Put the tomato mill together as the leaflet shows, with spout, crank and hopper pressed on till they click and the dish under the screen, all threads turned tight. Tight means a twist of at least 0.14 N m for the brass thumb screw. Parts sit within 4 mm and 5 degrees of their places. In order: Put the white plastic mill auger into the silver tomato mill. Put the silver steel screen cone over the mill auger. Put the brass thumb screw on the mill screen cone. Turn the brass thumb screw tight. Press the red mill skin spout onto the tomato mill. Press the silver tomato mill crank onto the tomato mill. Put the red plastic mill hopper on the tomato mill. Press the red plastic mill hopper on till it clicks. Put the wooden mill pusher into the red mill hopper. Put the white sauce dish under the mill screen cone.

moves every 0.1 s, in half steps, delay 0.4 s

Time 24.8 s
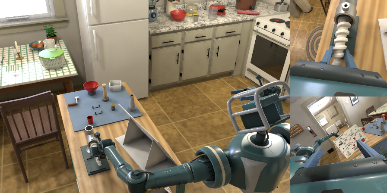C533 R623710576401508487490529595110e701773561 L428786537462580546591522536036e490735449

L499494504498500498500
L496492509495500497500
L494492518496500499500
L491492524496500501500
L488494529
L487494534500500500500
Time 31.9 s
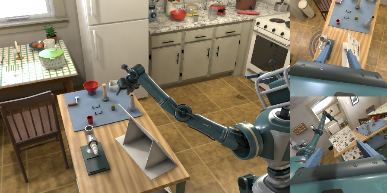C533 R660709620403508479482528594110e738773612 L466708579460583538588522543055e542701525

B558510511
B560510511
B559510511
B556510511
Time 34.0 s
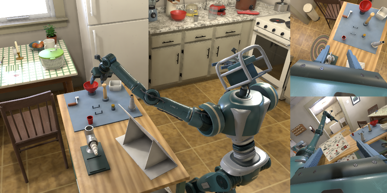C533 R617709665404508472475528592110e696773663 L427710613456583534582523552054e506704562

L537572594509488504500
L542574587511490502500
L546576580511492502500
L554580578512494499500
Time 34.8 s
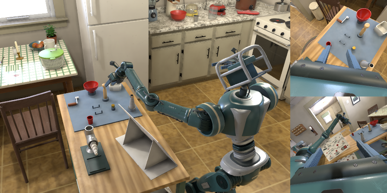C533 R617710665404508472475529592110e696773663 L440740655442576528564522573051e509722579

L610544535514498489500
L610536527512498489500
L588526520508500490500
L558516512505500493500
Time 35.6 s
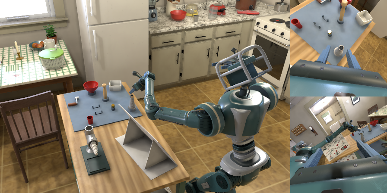C533 R617710666404508472475529592110e696773663 L478765676448576539562502578051e510739582

hold
hold
hold
L495514503
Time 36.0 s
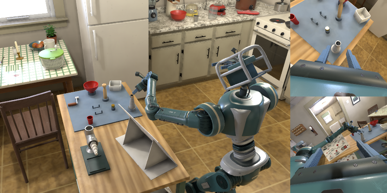C533 R617710665404508472475529592110e696773663 L482766677449577539562500579051e511739582

L486528509
L477544515
L474552520502500500500
L474550520
L475540518
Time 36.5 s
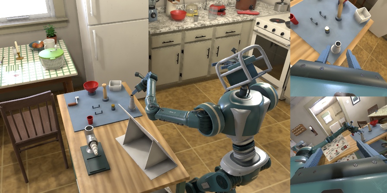C533 R617710665404508472475529592110e696773663 L481767677449577539562500579051e511740582

L481530514
L486522511
L493510506
L498502502
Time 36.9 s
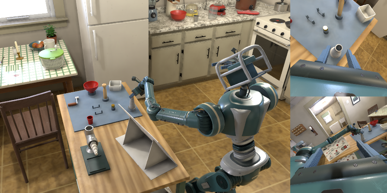C533 R616710666404508472475529592110e696773663 L475778681450577540562500579051e513743585

hold
L500500500500500500460
L498500500500500500460
L498500500500500500460
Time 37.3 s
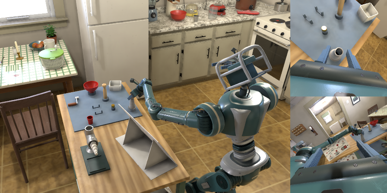C533 R617710666404508472475529592110e696773663 L473782683449577540562500579051e515744588

L500500500500500500461
hold
hold
hold
hold
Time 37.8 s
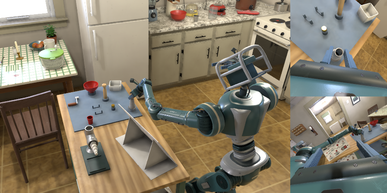C533 R617710666404508472475529592110e696773663 L472782683449576540562500579030e516744588

L500470500
L500436500
L500406500
L502392500
L500386500
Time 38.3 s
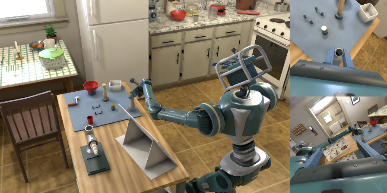C533 R617710666404508472475529592110e696773663 L472782683449577540562500579025e516744588

L500384500
L500384500
L500386500
L500386498
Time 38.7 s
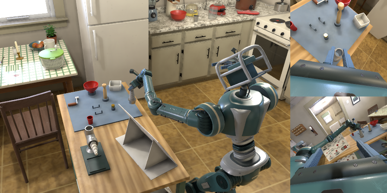C533 R616710666404508472475529592110e696773663 L472761683450577540562500579025e515736589

L500390498
L500414500
L500444500
L500474500
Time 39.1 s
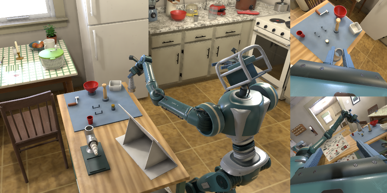C533 R616710666404508472475529592110e696773663 L472736683450577540562499578025e518722593

hold
hold
hold
R500496500 L500496500
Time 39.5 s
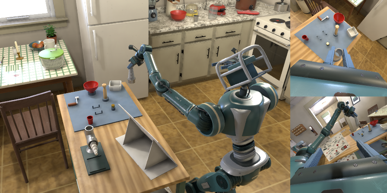C533 R617710666404508472475529592110e696773663 L472719683450577540562499578025e525709598

R500482500e500482500 L500482500e503484503
R500466500e500466500 L500464500e502468502
R502454500e500456502 L500452498e505454503
R500452500e499454504 L500452500e507454503
R500456500e498456502 L502456502e502456502
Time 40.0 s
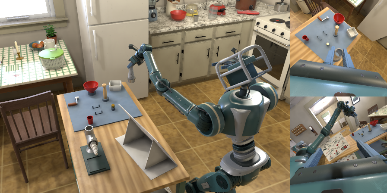C533 R616709666404508472475529592110e696773663 L472719683450577540562499578025e525708598

R500464500e502462498 L502462500e498462498
R500476500e502474491 L500474498e491474496
Le491490498
hold
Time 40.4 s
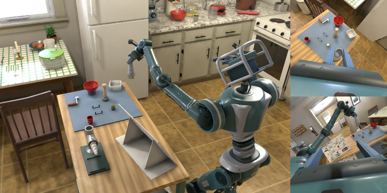C533 R616700666404508472475528592110e696764664 L472710683450577540562499578025e526700599

R500500500
hold
hold
B499500502
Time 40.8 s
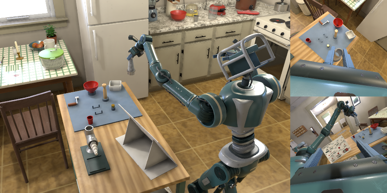C533 R616694666404508472475529592110e696758663 L472704683450577540562499578025e525694598

B499500511
B500500524
B500500539
B500500550
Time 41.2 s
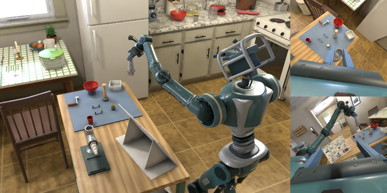C533 R616695665404508472475529592110e696758663 L472704683450577540562499578025e525694598

B500500560
B500500567
B500500571
B500500572
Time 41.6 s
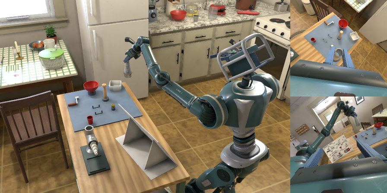C533 R610695664407508465469529591110e689758667 L465704672447577537556499583025e523694591

B500500570
B500500565
B500500557
B500500546
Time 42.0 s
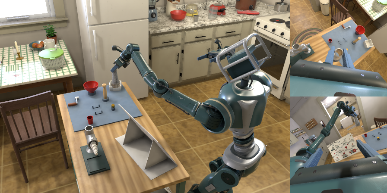C533 R590695657415508447451529582110e667758676 L446704636441577525539499592025e520694568

L500498502498500500500 B500500535
B500500521
hold
hold
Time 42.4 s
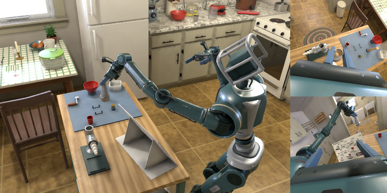C533 R572694646428508431436529571110e644758680 L435704597437577513520499598025e521694545

L515512474517500492500 B500500500
L527524445535498484500
L532530421545498480500
L538532422550498477500
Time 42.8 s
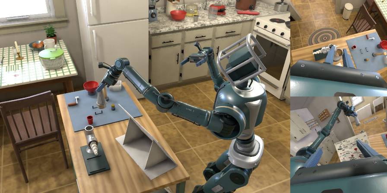C533 R566694642433508426431529566110e636758681 L433704583437577509513500599025e523694538

L542532421552498476500
L541532417552496474500
L540534413551496472500
L541534415551494472500
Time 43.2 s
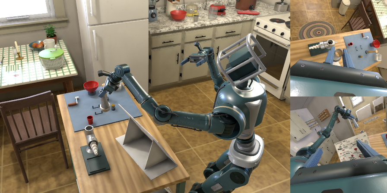C533 R566694642433508426431529566110e636758680 L438708573443579524511478597025e518704519

L541534417549490471500
L541538417546488467500
L537544418544486466500
L533548419541482464500
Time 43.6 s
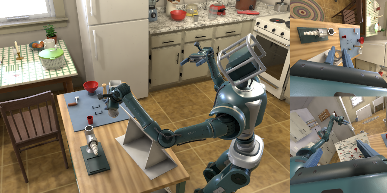C533 R566694642433508426431529566110e636758680 L447715555456573552500442581023e522719493

L530552420539478463500
L526558423537476461500e575466422
L519564426532474460500e571426431
L509572430528470461500
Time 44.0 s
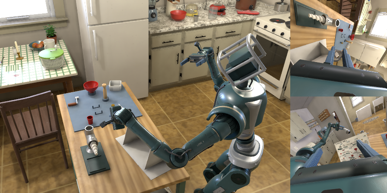C533 R566694642433508426431529566110e636758681 L455724538465560572478420556023e535728472

L493582438523464464500
L472594449517460468500
L457602460512460471500
L447606473507462476500
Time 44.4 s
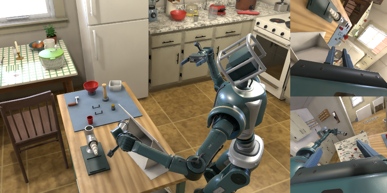C533 R566694642433508426431529566110e636758681 L461736521466548581447419526023e551720455

L439602483504462481500
L436600487502462483500
L443588492501468485500
L458562495500478490500
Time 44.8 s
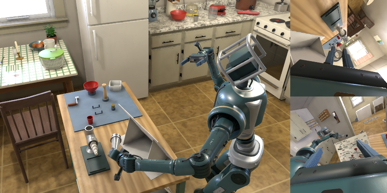C533 R566694642433508426431529566110e636758681 L454760508453548574424435494023e552723455

L475534497501486494500
L492512500
hold
L500498500
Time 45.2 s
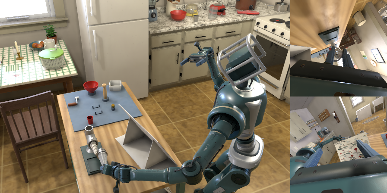C533 R566694642433508426431529566110e636758681 L443779505442553562421444475023e547734461

hold
hold
hold
hold
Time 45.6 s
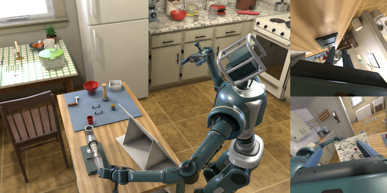C533 R566694642433508426431529566110e636758681 L440783505440555559421446470023e545737464

L498500509505502503500
L496502517508504507500
L490502531
L485500542502500502500
L482498547
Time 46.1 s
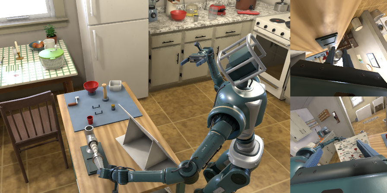C533 R566694642433508426431529566110e636758681 L440783505440554559421446470023e545737464

L482498547
L482498549
L484498547
L488498537
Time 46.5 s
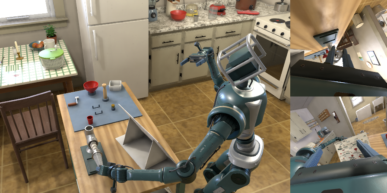C533 R566694642433508426431529566110e636758681 L437784512440551562422445469023e543740468

L491498523
L496498511
hold
L500498500
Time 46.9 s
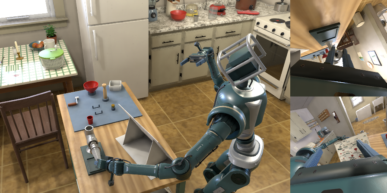C533 R566694642433508426431529566110e636758681 L433784523440551562422445469023e539742474

hold
hold
hold
hold
L496500511
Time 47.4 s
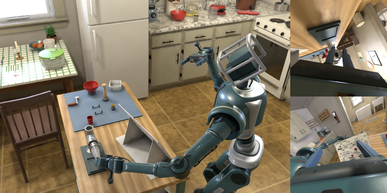C533 R566694642433508426431529566110e636758681 L432784525440551562422445469023e537742476

L491500523500500498500
L491500523
L494500518
L495498515
L495498513
L496498509
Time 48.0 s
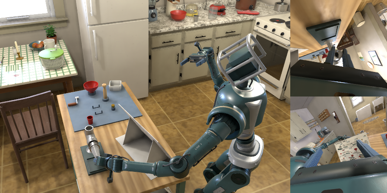C533 R566694642433508426431529566110e636758681 L431784527440551562422446469023e536742477

hold
hold
L497498507
L495498513
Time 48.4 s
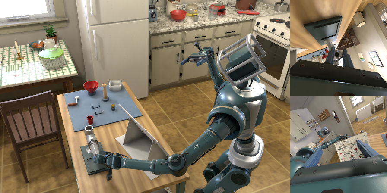C533 R566694642433508426431529566110e636758681 L430784530440552561422446470023e535742480

L494498520
L494500518
L495500513
L496498511
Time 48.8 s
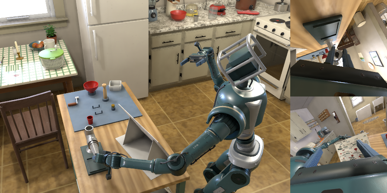C533 R566694642433508426431528566110e636758681 L430784531441552561421446470023e534743481

L496498511
hold
hold
L497498507
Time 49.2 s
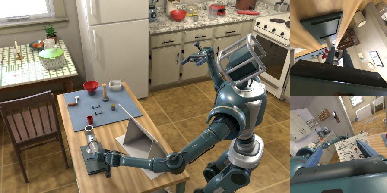C533 R566694642433508426431528566110e636758681 L429784534440552561422446469023e533743483

L498498502500498500519
L498498502
L500502500
hold
L503498495
L518486480
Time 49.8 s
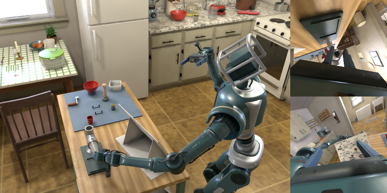C533 R566694642433508427431529566110e636758681 L428784535440552561422446469033e533743483

L532470466
L525446466
L507428478
L490414490
